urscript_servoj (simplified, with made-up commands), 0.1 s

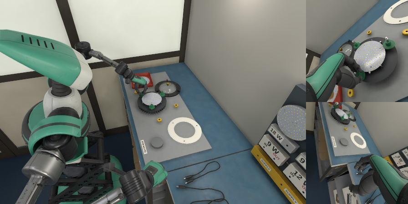R joints 101 116 -75 126 120 -68 -36, 359 -381 955, 1 0 -100, 72 70 1, 47, tips 15 16 125, 24 77 125, 6 78 125, -10 40 66, -21 39 59. L joints 119 81 -108 137 57 -67 64, 458 233 872, 0 1 -100, -100 1 0, 6, tips 15 -35 124, 23 -55 125, 6 -57 125, -10 -43 56, -22 -42 51. Torso joints 167. Base. Camera 296 -664 1605, 19 72 -67, 96 -27 -1
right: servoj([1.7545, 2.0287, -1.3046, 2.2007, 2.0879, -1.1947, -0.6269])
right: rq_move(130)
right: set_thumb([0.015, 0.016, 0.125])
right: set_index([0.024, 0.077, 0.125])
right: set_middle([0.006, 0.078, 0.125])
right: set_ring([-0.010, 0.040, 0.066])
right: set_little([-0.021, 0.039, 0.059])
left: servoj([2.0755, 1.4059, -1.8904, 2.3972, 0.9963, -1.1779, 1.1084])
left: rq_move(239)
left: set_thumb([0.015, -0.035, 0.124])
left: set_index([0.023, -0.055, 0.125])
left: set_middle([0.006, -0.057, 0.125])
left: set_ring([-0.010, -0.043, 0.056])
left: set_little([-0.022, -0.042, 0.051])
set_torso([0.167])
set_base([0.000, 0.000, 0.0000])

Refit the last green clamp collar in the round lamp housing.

right: servoj([1.7562, 2.0292, -1.3019, 2.2005, 2.0894, -1.1970, -0.6262])
right: set_thumb([0.015, 0.015, 0.125])
left: servoj([2.0721, 1.4045, -1.8901, 2.3982, 0.9925, -1.1782, 1.1099])
left: rq_move(255)
left: set_thumb([0.016, -0.048, 0.120])
left: set_index([0.022, -0.048, 0.123])
left: set_middle([0.006, -0.051, 0.122])
left: set_little([-0.021, -0.042, 0.051])
set_base([0.000, 0.000, 0.0004])
